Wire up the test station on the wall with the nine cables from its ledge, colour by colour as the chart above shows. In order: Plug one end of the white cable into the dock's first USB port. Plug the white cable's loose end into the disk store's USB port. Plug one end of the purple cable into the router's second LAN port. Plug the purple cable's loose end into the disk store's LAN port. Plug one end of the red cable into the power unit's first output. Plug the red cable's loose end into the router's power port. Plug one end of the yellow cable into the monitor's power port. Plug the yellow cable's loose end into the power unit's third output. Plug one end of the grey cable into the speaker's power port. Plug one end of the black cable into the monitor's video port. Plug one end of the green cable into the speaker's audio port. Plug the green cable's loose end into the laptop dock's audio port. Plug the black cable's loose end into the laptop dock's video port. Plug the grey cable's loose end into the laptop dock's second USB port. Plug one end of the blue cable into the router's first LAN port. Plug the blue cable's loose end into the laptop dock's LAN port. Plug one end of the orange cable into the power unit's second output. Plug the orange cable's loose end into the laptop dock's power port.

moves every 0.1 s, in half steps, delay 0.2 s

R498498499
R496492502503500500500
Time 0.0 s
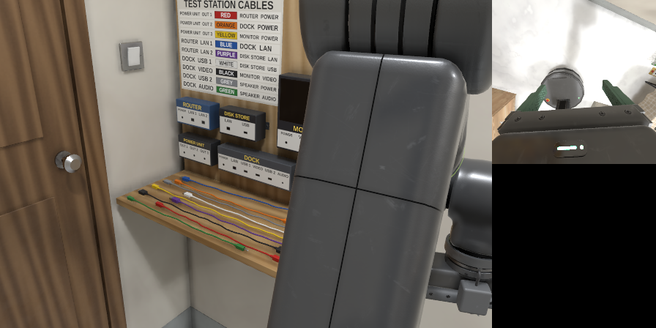C522 R574615365500600500597500475110e523500311

R491480508506500500500
R483460514510500498500
R476438524515500495500
R469420529518500494500
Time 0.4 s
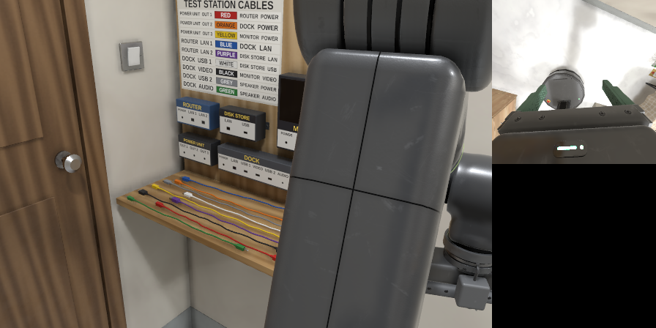C522 R573612366500600503597500475110e522499310

R464408535522500496500
R462404538524500494500
R460402537524500494500
R460402534524500494500
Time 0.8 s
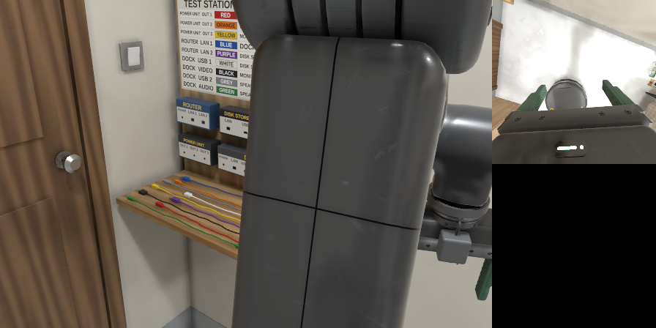C522 R566592374505598519597500475110e512495296

R460402534525500495500
R460404534525498495500
R458402533524498494500
R457402531524500494500
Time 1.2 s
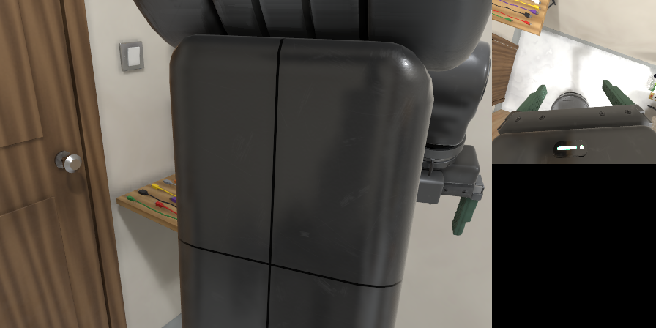C522 R558573381509593534597500475110e507493286

R456402533525500495500
R457402531525500495500
R455402530522500496500
R454402529524498494500
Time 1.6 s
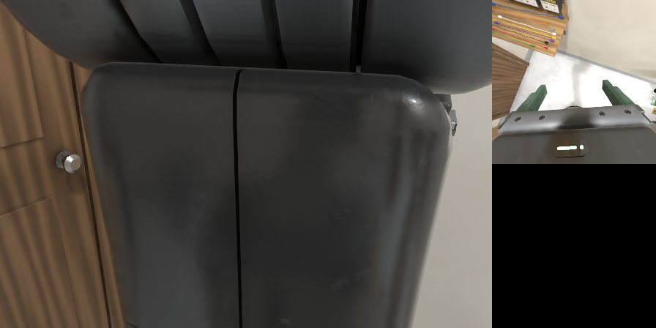C522 R549552388513585551597500475110e503493276

R452404527524498494500
R453410523522500496500
R456418523521500497500
R466434518517500496500
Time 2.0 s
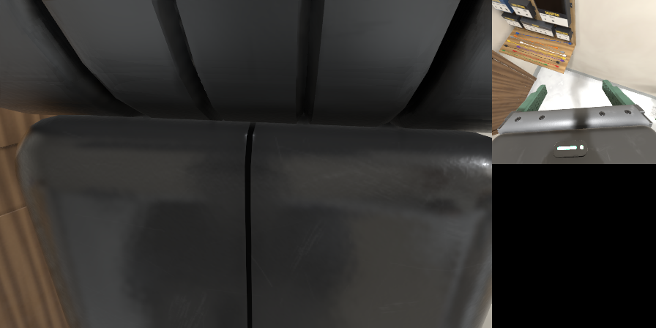C522 R539531395517575564597499476110e502493269

R477456512511500496500
R488476508
R495492503503498500500
hold
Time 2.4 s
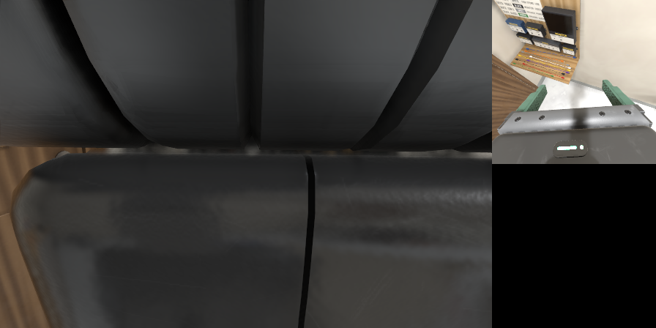C522 R532518398519567572597499475110e503493267

hold
hold
B501501499
B503505498
B505511496
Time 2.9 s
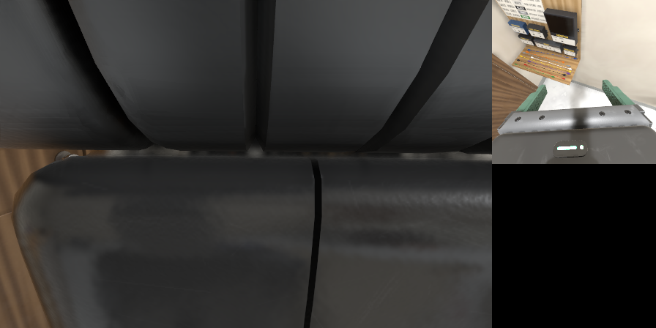C522 R532518398518567572597499476110e503493267

B507517494
B510523492
B513528491
B516533489
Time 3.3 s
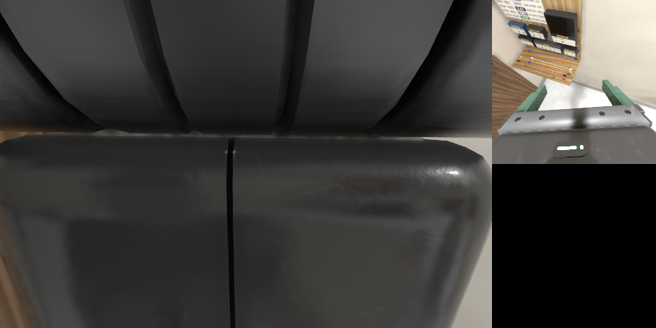C522 R529518401519567572597500475110e497493271

B518537486
B520541485
B522546484
B524550482
